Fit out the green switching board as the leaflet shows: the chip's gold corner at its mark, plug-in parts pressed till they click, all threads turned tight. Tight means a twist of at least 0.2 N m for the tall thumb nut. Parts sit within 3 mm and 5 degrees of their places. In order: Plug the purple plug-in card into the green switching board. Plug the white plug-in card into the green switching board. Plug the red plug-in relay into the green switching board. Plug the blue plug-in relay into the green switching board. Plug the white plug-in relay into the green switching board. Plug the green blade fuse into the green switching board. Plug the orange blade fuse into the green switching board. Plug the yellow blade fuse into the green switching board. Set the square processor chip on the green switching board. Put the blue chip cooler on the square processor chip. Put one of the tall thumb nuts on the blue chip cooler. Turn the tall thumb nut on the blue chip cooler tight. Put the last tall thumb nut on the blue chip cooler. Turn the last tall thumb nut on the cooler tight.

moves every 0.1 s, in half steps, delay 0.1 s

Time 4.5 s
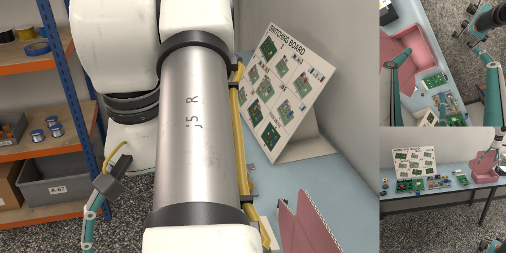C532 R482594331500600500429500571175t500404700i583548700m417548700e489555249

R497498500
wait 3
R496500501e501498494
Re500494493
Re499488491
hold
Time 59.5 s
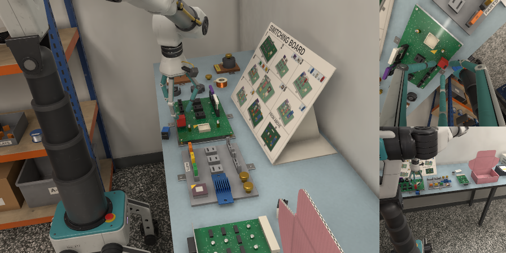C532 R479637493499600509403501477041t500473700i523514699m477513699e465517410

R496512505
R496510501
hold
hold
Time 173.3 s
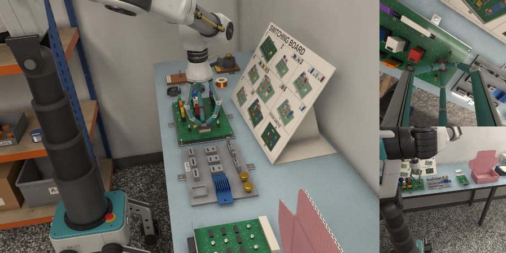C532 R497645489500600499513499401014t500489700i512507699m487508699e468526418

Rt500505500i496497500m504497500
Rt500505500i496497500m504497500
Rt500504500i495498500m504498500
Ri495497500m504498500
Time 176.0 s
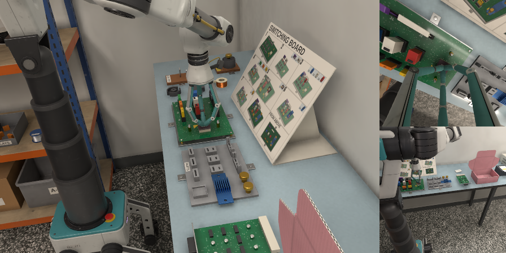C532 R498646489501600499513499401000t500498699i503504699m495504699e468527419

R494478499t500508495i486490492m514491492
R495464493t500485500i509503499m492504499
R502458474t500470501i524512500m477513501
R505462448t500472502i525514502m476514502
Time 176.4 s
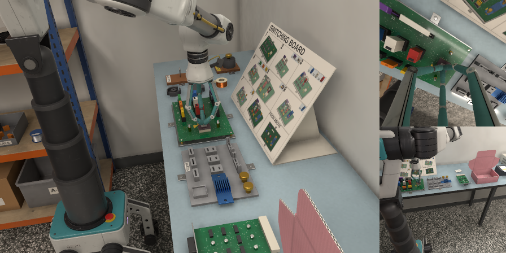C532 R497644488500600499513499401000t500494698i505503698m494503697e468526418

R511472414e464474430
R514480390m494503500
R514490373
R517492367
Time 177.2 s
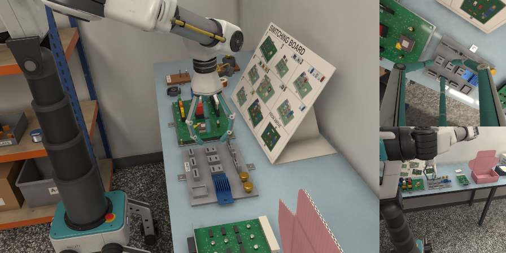C532 R502639454500600500513500401056t500466700i529517700m470517699e453521395

R517498367500500500500e443498450
R516500369e448502456
R515504382e457506466
R512508402e470508477
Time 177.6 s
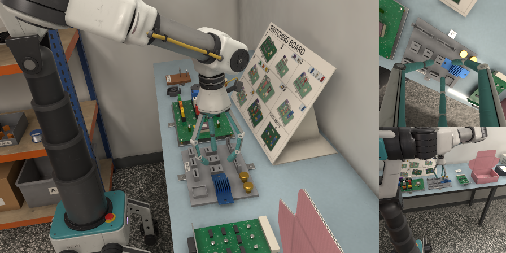C532 R505639431500600500513500401056t500466700i529517700m470517699e443520386

R508516434e486510490
R504524463
R500524486
R500518497
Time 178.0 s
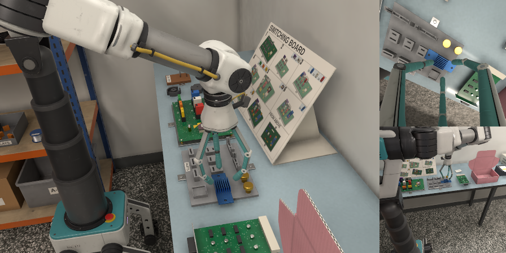C532 R507642418500600500513500401056t500466700i529517700m470517699e439521383

R498510501
hold
hold
hold
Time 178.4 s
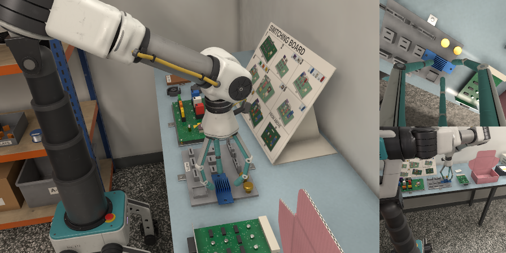C532 R507644417500600500513500401056t500466700i529517700m470517699e440522384

hold
R496486505
R496478508500502500500
R493478515
R492488520500502500500
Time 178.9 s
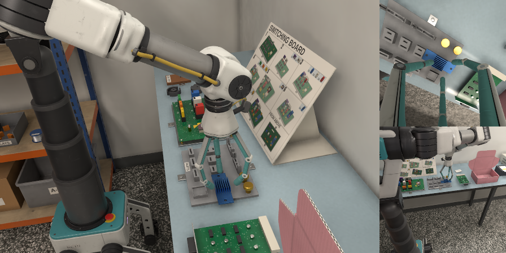C532 R507643417500600500513500401056t500466700i529517700m470517699e440522384

R493500517
R496510512
R496514505
R497512502
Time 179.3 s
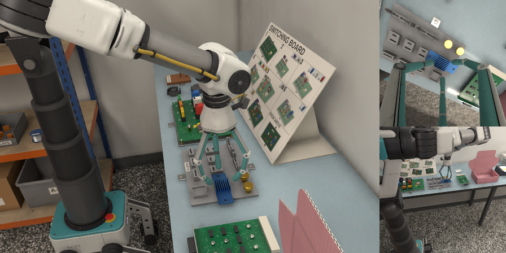C532 R506643420500600500512500401056t500466700i529517700m470517699e440522384

hold
hold
hold
hold
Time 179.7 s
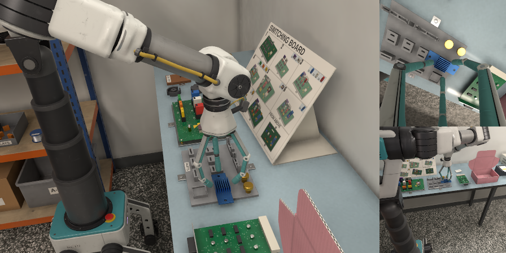C532 R506645420500600500512500401056t500466700i529517700m470517699e441523384

R497504502
R497510502
R497518502
R498522501
R498522501
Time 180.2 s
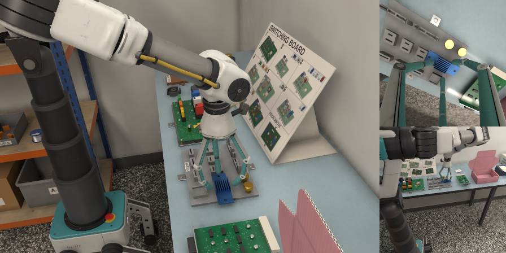C532 R506648420500600500512500401056t500466700i529517700m470517699e441524385

R497520502t500503500i497498500m502499500
R497514502t500506500i495497500m504498500
Rm504498500
R498502501t500506500i495497500m504498500
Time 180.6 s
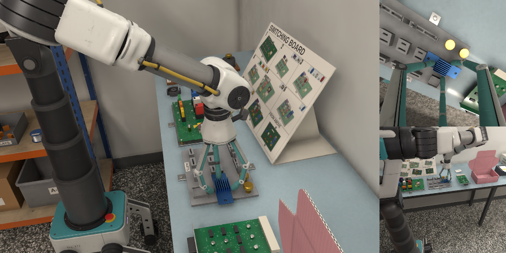C532 R506651420500600500512500401048t500471700i526515700m473515699e442525386

Rt500506500i495497500m504498500
Rt500506500i495497500m504498500
Rt500503499i495498498m504498499
Rt500507497i489494496m511494497
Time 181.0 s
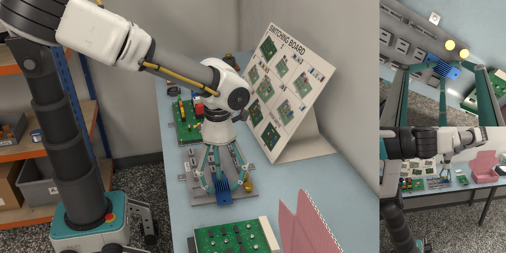C532 R506651420500600500512500401040t500476700i523513700m475514700e442526386

Rt500512496i482490494m518490494
Rt500512496i481490494m519490494
Rt500511497
Rm518492495
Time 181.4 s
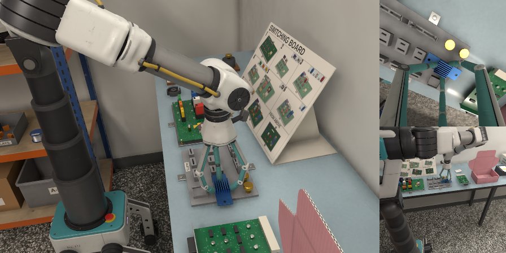C532 R506651420500600500512500401037t500478698i522512699m476512699e442526386

Ri481491494
R498488504m519493495
R498474504500502500500
R496454508500506500500
R496436515500514500500
R492428537500526500500t500509498i480492494
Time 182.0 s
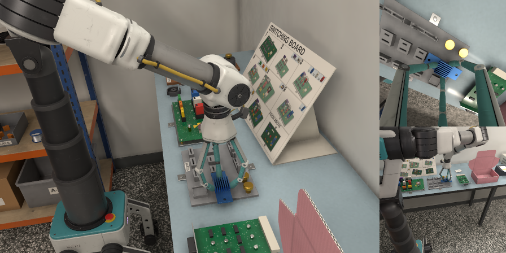C532 R506648420500600500511500401036t500479698i522512699m477513699e441524385

R490432566500540500500e506474501
R484444592500556500500e522474514
R482458610498570501500e535482526
R481472620498580501500m520493494e545488537
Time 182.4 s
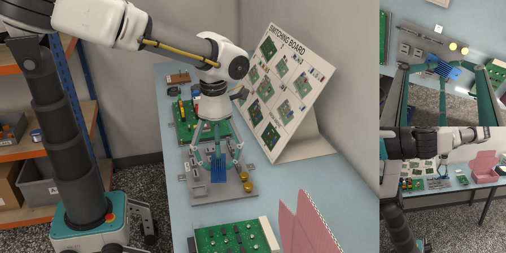C532 R505638429500600500491500400036t500479698i522513699m476513699e442520385

R480482626500586500500
R480490626500590500500
R479494627500590500500i480493494m520494494
R479496627500590500500
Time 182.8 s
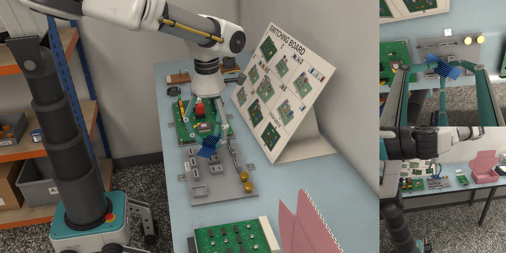C532 R502634448500600500447500415036t500479698i522513699m477513699e450518391

R479498627500590500500
R479498627500586500500
R479498624500578500500e552508571
R481502613500564500500e548510572
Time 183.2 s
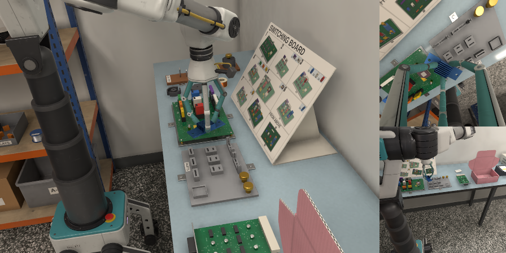C532 R499634469500600500413500451036t500479698i522513699m477514699e459520402

R484506596502552499500e538508561
R487514572502536499500e526518548
R490520546502522499500t500507498i480494494m520494494e516520533
R493524522
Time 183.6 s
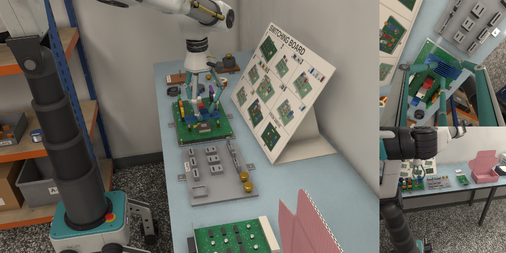C532 R497636486500600500402500482036t500479698i522513699m477514699e467521414

R497520509
R500514503500502500500
hold
hold
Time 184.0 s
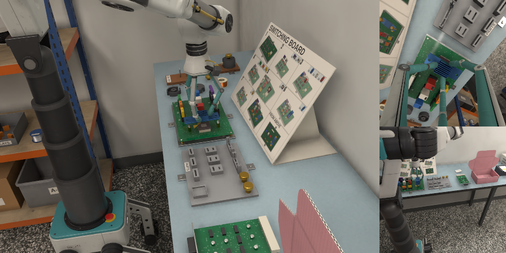C532 R497640488500600500401500486036t500479698i522513699m477514699e468524416

hold
hold
R501500502498498501500t500506499i479494494m520495494
R504502502
R506504501498496501500
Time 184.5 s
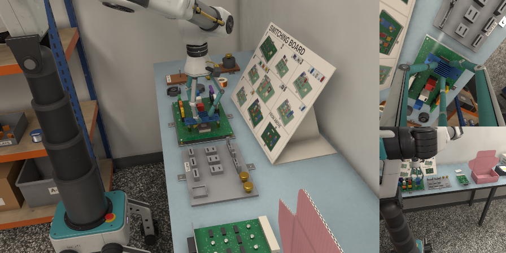C532 R497640488500600500401500486037t500479698i522513699m477514699e468524417

R504506502
R501508502
R500508503t500505499m521495494
R498510501
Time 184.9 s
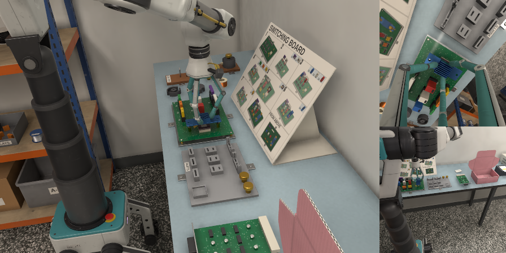C532 R498642488499600499401499485037t500479699i522513699m477514699e468525418

R497510502
R497510502i479495494
R497510502
hold
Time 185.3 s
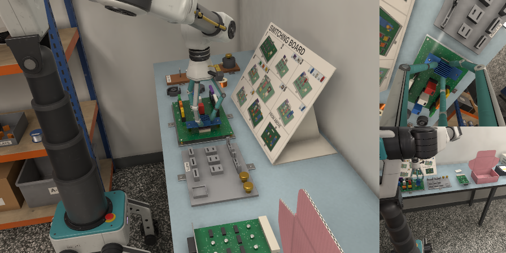C532 R498644488499600499401499485037t500479699i522513699m477514699e468526418

hold
R498498501
hold
Ri478495494
hold
R498498501
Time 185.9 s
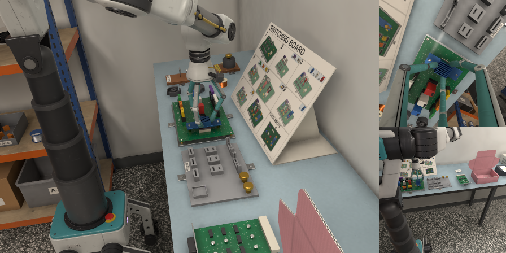C532 R498645488499600499401499485037t500479699i522514699m477514699e468527419

R498500501
R498502501
R497504502
hold
hold
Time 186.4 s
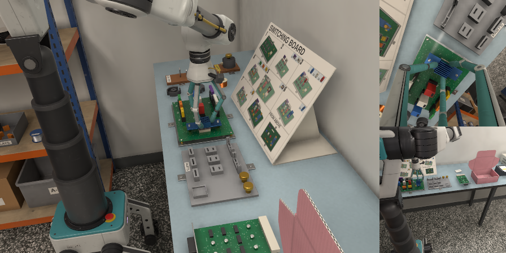C532 R498645488499600499401499485037t500479699i522514699m477514699e468527419

hold
Rt500502499i489497497m511498497
R498498501t500499500i500500501m500500501
Ri501501500m499500500
Rt500498500i501501500m499501500
Rt500498500i501501499m499501499
R498494501t500497500i502501500m498502500
R498482501t500492500i504502500m495503500
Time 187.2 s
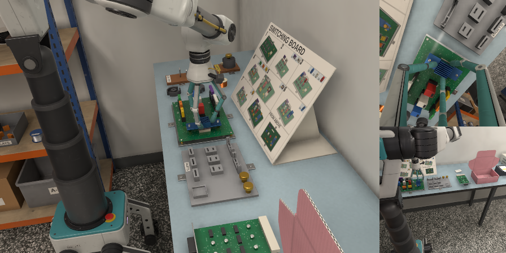C532 R498645488499600499401499485042t500476699i524515699m474515699e468527419

R498466501t500492500m496502500
R499456496500498500500t500495501m499500500
R503454483500496500500i501500500m502499501
R512462458500490500500m502499500
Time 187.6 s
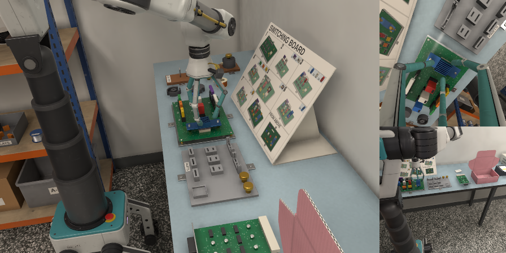C532 R498641488499600499401499484053t500468699i528517700m470517699e468525418

R522472431500484500500t500503500i498498500
R532484402500472500500t500506500i496497500m505497500
R538492383500464500500i496497500m504498500e458488432
R542496371500456500500t500505500i495497500m504498500
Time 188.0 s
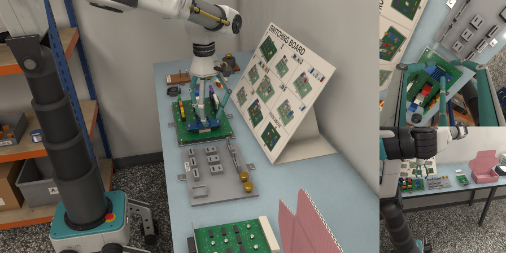C532 R502636476499600499404499474045t500473700i525514700m474515699e464522410

R542496368500452500500t500501500i499500500m500499500
R544496367500448500500t500505499i494497499m506496499
R542498368500446500500t500501500i498499500m502499500
R542498368502446499500t500503499i496498499m503499499
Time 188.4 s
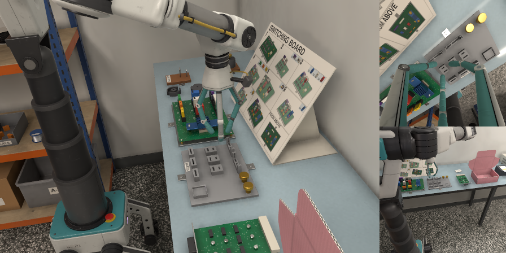C532 R510636454499600500414499448034t500477699i520512699m479512699e457521399

R542498368500446497500t500499500i501501500m500500501
R542498368500450497500
R540502372499456498500e478506479
R538508386499464498500
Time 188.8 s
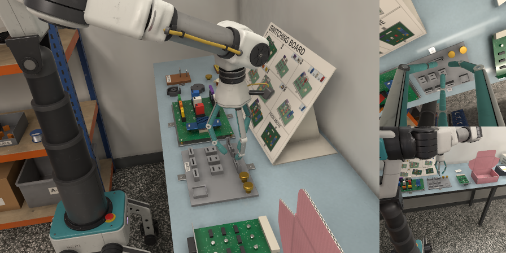C532 R517637432500600500433500426034t500477699i520512699m479512700e450522392

R531514408499472498500
R520524437499482498500
R510528466499488498500
R502526486
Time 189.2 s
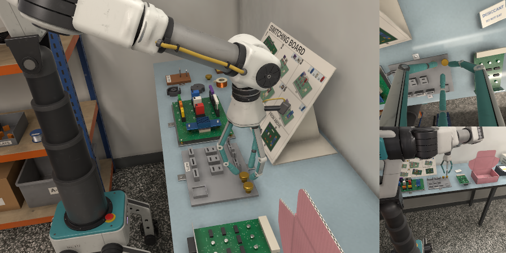C532 R522640417500600500445500417034t500477699i520512699m479512700e448524390

R499520498
hold
hold
hold
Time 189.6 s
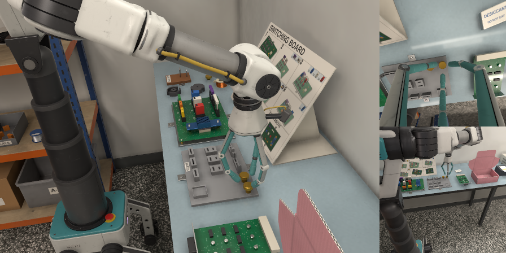C532 R522643416500600500447500415034t500477699i520512699m479512700e448526391

hold
R497502502
R498508501
R500516503
R500522503
R497522502
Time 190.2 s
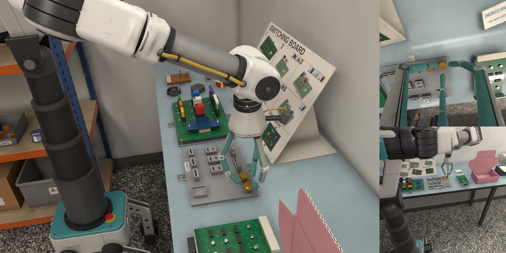C532 R523645416500600500447500415034t500477699i520512699m479512700e449527392

R497518502t500502500i499499500m503498499
R497512502t500504500i497498500m505497499
Rm505497500
R498502501t500504500i497498500m504498500
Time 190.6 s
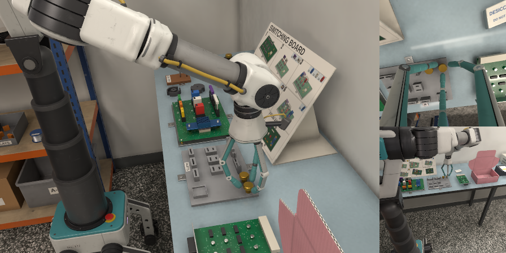C532 R523649416500600500447500415028t500480699i518511699m483510699e449529393

Rt500504500i497498500m504498500
Rt500504500i497498500m504498500
R497498502t500499500i497498500m499500500
Rt500502499m504498498
Rt500507498i492495497m510494496
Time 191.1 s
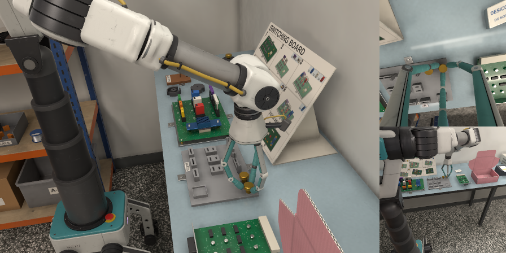C532 R523649416500600500447500415023t500482699i515509699m484509700e449529393

Rt500510497i490495496m512493496
hold
Ri491495497
Rt500508498i491494497
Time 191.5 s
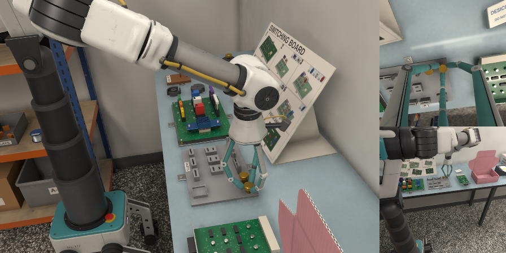C532 R523649416500600500447500415020t500484699i515509699m486508699e449529393

hold
hold
R498482501
R497466502
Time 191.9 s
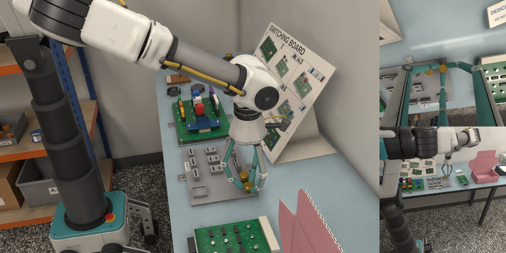C532 R523649416500600500447500415020t500484699i515509699m486508699e449529393

R496446505500496500500
R492434513500490500500
R481430533500480500500
R468436559500468500500i489494496
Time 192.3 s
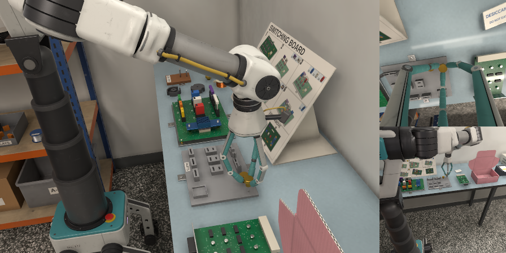C532 R522643416500600500448500414020t500484699i515509699m486508699e448526391

R453448584500454500500t500510497i488493496m512492496
R444462602500440500500t500511497i486492495m514491495e500478497
R440476613501426502500t500512496i486491494m515491494e509482506
R437486617500418503500t500509497i488493495m512492495
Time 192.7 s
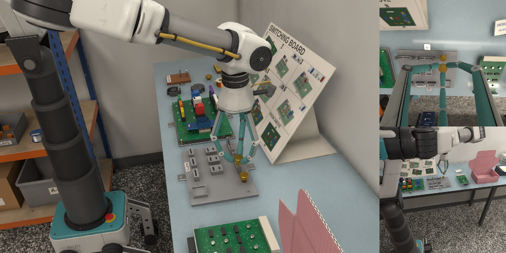C532 R516634428501600500469500405020t500484699i515509699m486508699e446521389

R436492618500412503500t500507498i491494497m510493497
R436496618500410500500
R436496618500410500500
R436496618500410500500
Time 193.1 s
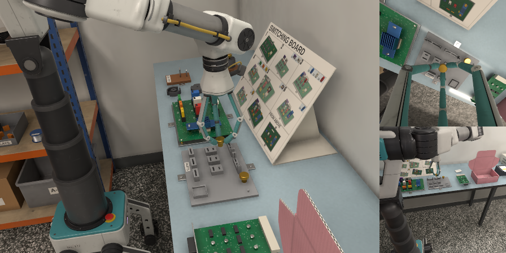C532 R506633447500600500517500402020t500484699i515509699m486508700e450519392

R436496618501412502500e539498541
R436498618501414502500
R437498617501422502500
R438500611501432502500
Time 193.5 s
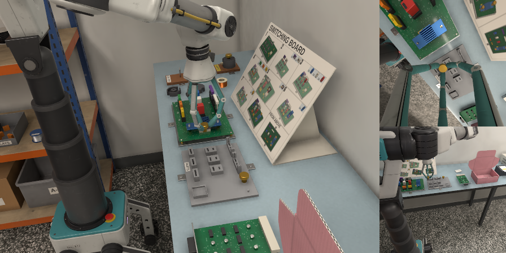C532 R497633466500600500563500423020t500484699i515509699m486508700e456519399

R447506598501446502500
R454512581500460500500
R468518556502476499500
R481524533502486499500
